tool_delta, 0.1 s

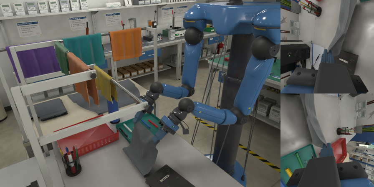R -58 649 956, -57 67 -48, -58 -74 -34, 2. L 42 648 786, -69 66 -28, 58 74 34, 2. Base. Camera 834, -2 45 89, 100 5 0

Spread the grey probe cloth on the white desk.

R500478499501500500501 L501522499499500500499
